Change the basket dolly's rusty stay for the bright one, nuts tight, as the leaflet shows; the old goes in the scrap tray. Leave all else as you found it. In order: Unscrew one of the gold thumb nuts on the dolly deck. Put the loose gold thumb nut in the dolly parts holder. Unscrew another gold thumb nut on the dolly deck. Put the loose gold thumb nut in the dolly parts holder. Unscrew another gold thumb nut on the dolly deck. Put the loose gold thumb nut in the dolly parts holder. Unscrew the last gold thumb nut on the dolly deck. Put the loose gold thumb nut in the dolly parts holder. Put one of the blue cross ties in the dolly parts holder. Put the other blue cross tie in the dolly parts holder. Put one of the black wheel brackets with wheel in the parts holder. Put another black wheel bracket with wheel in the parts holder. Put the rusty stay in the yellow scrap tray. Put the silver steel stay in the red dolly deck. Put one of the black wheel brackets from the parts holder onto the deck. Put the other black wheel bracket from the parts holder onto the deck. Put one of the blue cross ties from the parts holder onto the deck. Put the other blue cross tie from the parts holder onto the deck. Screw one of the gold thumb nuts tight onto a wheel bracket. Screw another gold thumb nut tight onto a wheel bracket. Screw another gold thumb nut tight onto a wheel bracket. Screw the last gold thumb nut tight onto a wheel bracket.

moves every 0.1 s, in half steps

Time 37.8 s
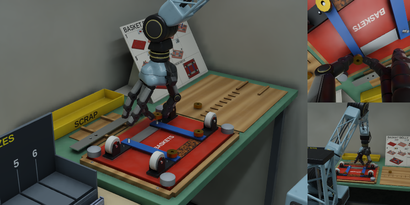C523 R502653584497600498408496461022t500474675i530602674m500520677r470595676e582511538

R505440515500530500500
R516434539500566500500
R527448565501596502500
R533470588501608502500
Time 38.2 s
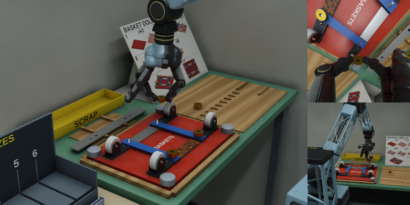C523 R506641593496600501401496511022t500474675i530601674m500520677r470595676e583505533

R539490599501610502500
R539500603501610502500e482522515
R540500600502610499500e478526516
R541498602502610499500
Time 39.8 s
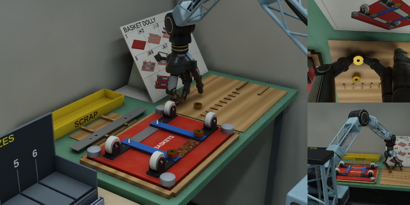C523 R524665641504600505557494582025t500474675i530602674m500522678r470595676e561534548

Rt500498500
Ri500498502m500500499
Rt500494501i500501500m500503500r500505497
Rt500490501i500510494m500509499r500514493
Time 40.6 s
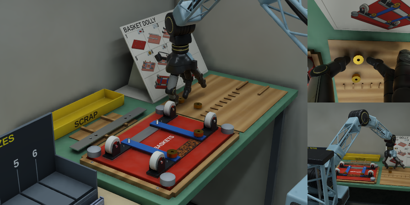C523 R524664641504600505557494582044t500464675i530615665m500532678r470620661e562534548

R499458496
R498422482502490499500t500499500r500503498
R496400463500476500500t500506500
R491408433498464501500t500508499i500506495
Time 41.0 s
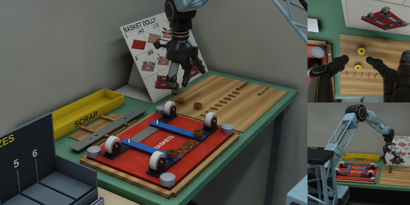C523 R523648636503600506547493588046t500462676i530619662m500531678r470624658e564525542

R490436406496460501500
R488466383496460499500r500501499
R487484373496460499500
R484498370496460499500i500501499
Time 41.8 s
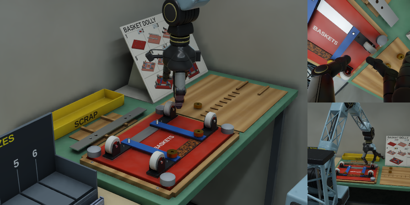C523 R518642586499600504492496600041t500466676i530623659m500531678r470625657e575498516

R484500372496460499500e518464449
R484500370497460499500e518468449
R486500371497462499500
R484500372496462499500
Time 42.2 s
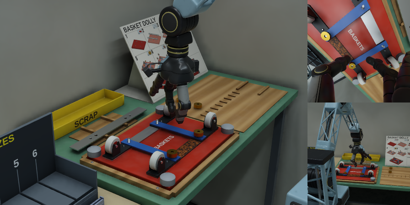C523 R515642559499600503464497593041t500466676i530623659m500531678r470625657e578491505

R484500372496460499500
R484510378495460498500
R488524390497460497500
R491540420497468499500
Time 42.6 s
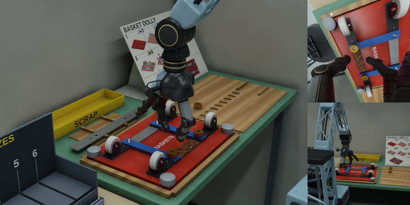C523 R513645535500600501439499579041t500466676i530623659m500531678r470625657e579488497

R496550459497482499500
R497542486497492499500
R499522498498498501500
hold
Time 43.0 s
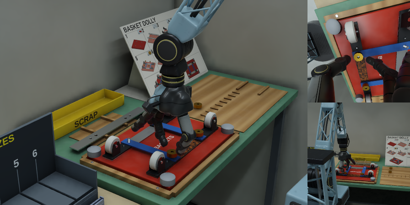C523 R512652531500600500435500576041t500466676i530623659m500531678r470625657e575491499

hold
hold
hold
R481518483
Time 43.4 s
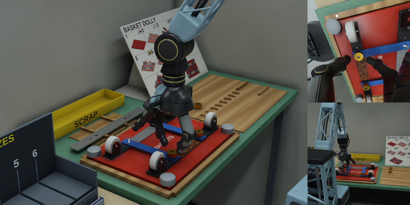C523 R512652531500600500435500576041t500466676i530623659m500531678r470625657e575490499

R463534473
R450530497
R456510532
R501498538
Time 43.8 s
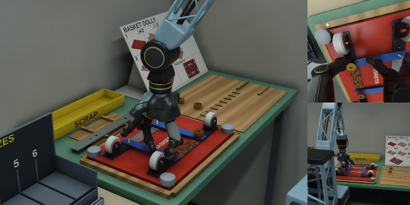C523 R503657532500600500435500576041t500466676i530623659m500531678r470625657e567495502

R542500523
R554498538t500502500
R547500555
R554500504t500508499
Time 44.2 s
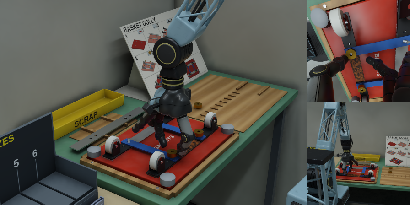C523 R513657539500600500435500576046t500461677i530623659m500531678r470625657e572494504

R568500435t500511499
R533496425t500505499
R473498461t500501500
R447502464t500499500m500497499
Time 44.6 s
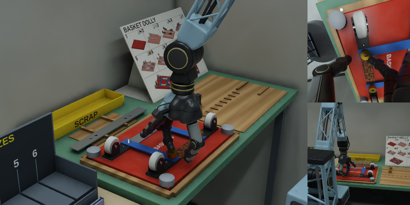C523 R516657529500600500436499577044t500468676i530623659m500536679r470625657e575490499

R456500448m500495498
R446498496m500491498
R430502565t500499500m500488497
R467504575m500495499
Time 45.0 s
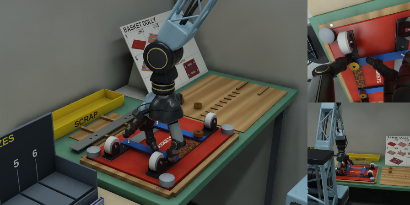C523 R504657531500600500435500576040t500466676i530623659m500529677r470625657e568494500

R529500541m500500501
R552496539m500502501
R547500555t500504499
R555502506t500508499
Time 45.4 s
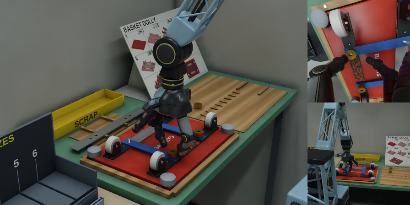C523 R513657539500600500435500576046t500461677i530623659m500530678r470625657e571494504

R569500437t500511498
R531496425t500506499
R473498459t500501500
R448504461
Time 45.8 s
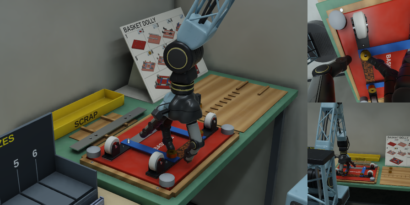C523 R518657529499600501436499576043t500468676i530623659m500535679r470625657e574490499

R456502448m500495499
R444498499t500499500m500490498e473518514
R430500567m500488498
R469502575m500496499
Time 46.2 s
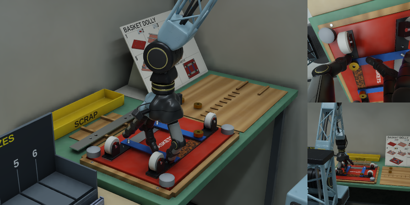C523 R504657531500600500435500576040t500466676i530623659m500529678r470625657e568494500

R529500541m500501500
R552498539
R545500556t500505499
R555502506t500508499
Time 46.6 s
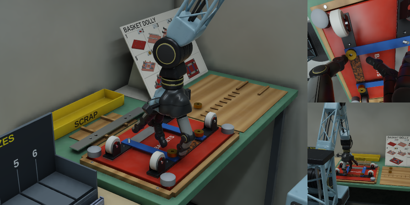C523 R512657538500600500435500576048t500459677i530623659m500530678r470625657e572494505

R569500437t500511498
R533498425t500505499
R473498461t500501500
R449502463
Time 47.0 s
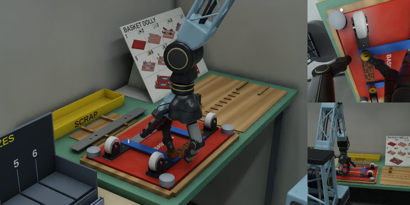C523 R516657529500600500436499576045t500468676i530623659m500536678r470625657e575491499

R456500448t500499500m500494499
R444498497t500499500m500490499
R428500566m500487498
R469502575m500495499
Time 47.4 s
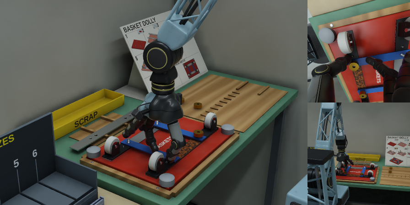C523 R504657531500600500435500576040t500466676i530623659m500529677r470625657e568494500

R529502541m500501500
R552498539t500502500
R545500556t500505500
R555502506t500509499
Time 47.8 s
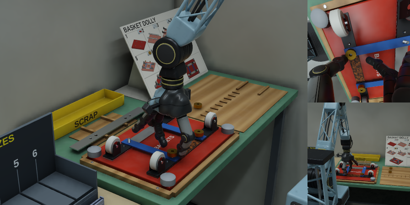C523 R513657539500600500435500576046t500461677i530623659m500530678r470625657e572494504

R569500437t500512498
R533498425t500505499
R473498459t500501500
R448502461t500499500
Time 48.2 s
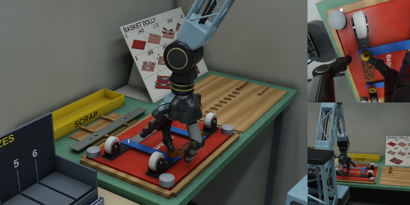C523 R518657529499600501436499576043t500468676i530623659m500535679r470625657e574491499

R456500448m500495499
R446498498t500499500m500491499
R430500565t500499500m500488498
R467502573m500495499
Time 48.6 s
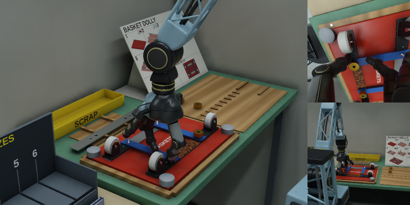C523 R504657531500600500435500576040t500466676i530623659m500529678r470625657e568494500

R529500541m500500501e521500529
R553498541m500502501e532494525
R542502559t500504499
R534502530t500509499
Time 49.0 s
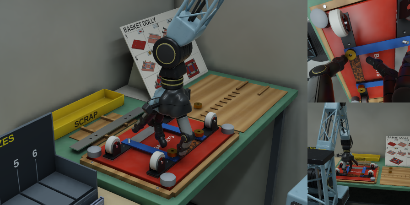C523 R512657539500600500435500576047t500460677i530623659m500531678r470625657e572494505

R538500480t500512498
R530498466
R513498483t500501500
hold
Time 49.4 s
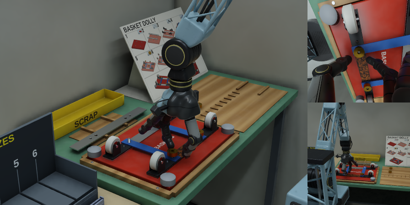C523 R517657535500600500435500576039t500469675i530623659m500531678r470625657e575492503

hold
R521498476
R531498457t500499500
R503498461
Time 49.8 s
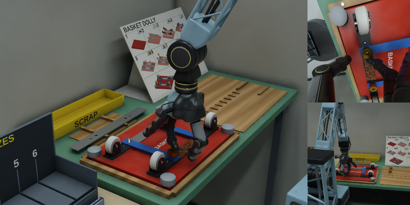C523 R521656529500600500435499576042t500468676i530623659m500533679r470625657e576490500

R460500476
R447502464m500496499
R459500449m500494498
R446498498m500490498
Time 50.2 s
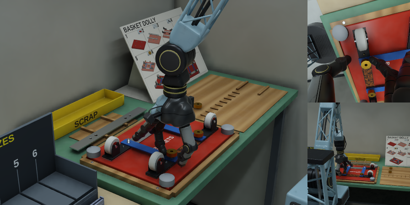C523 R512656523500600500435500576046t500467676i530623659m500537679r470625657e572491497

R431500563m500488497
R470502572m500495499
R529502541m500501500
R552498539m500502501
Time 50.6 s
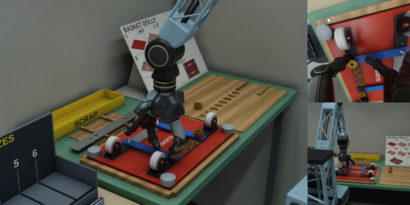C523 R507656532500600500435501576042t500463676i530623659m500529677r470625657e569494502

R545500554t500504499
R553502507t500508499
R568500440t500510498
R530498428t500505499
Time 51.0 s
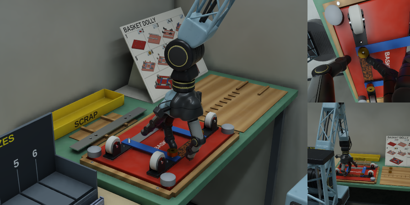C523 R520656530500600500435500576040t500468676i530623659m500531678r470625657e576491501

R471498459t500501500
R448502461t500499500
R458500447
R448498497m500492499
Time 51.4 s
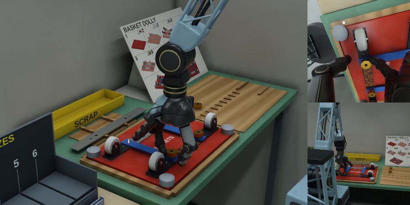C523 R512656523500600500435500576046t500467676i530623659m500537679r470625657e572491497

R431500563m500488498
R468502573m500495499
R529500539m500499500
R552498539m500502500
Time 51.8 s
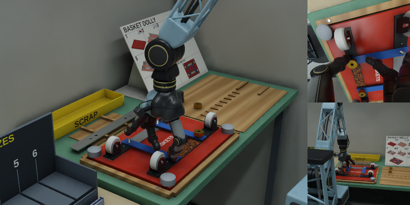C523 R509656533500600500435500576043t500463676i530623658m500529678r470625657e569494502

R545502554t500504500
R553502507t500508499
R567500438t500511499
R532496427t500505499
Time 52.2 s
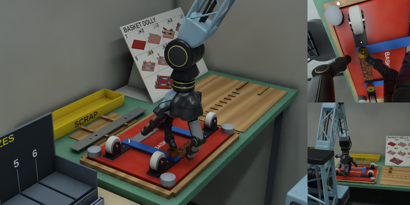C523 R520656530500600500435500576041t500468676i530623658m500532678r470625657e575491501

R471498461t500501500
R447502464t500499500
R456502448m500495499e479506488
R448498497m500492499
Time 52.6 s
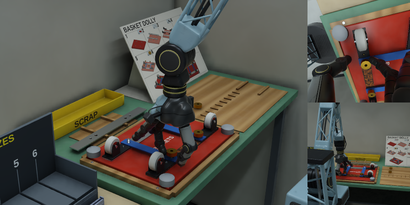C523 R512656522500600500435500576045t500468676i530623658m500536679r470625657e572491497

R432500565t500499500m500489498
R470502572m500496500
R529502539m500500501
R552498539m500502501
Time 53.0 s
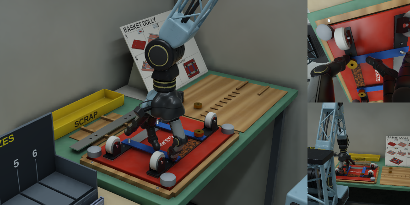C523 R509656533500600500435500576044t500462677i530623658m500530678r470625657e570494502

R542502557t500504499m500501500
R534502530t500508499
R538500482t500511499
R530498466t500506499
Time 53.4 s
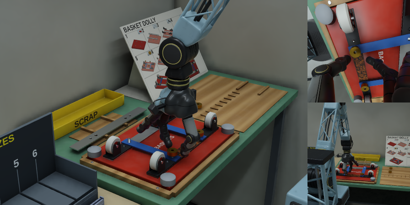C523 R516657536500600500435500576040t500467676i530623658m500531678r470625657e574493504

Rt500501500
Rt500499500
R500500500
hold
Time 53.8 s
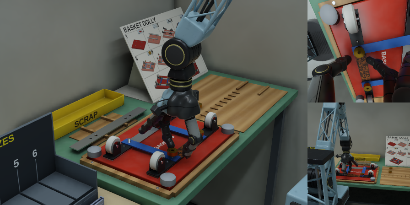C523 R517656535500600500435500576039t500468676i530623658m500531678r470625657e575492503

hold
R491500493500536500500
R482500485503574501500t500501500m500499500
R476500481505592502500t500505500m500495500
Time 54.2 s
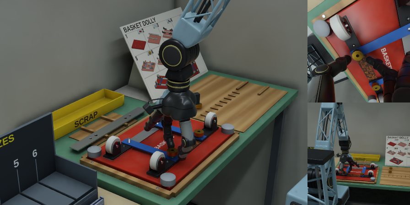C523 R515657533499600501463499593039t500468676i530623658m500530678r470625657e572492499

R479498482507590502500
R487498488504562501500t500505500m500495500
R494498494t500505500m500495500
R500498500500504500500t500505500m500495500
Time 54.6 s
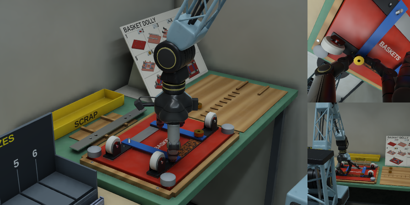C523 R512656531500600503499497600028t500473676i530623658m500525678r470625657e567492492

Rt500505500m500495500
Rt500501500i500501499m500497499
R500500500500496500500t500505498i500499501m500490496r500496504
R501500502500466500500t500509496i500495504m500484493r500493506
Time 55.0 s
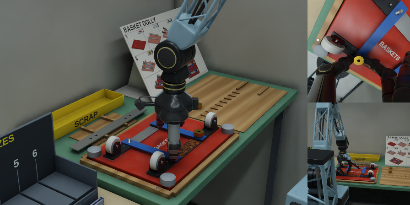C523 R512656531500600503498497600024t500475676i530622659m500523678r470624657e568492492

R501500502500428500500t500511496i500492507m500483494r500493506
R503498501500402500500t500512496i500492507m500483494r500492506
R502498499500396500500i500492506r500492506
R500498500498396501500i500493505r500492506
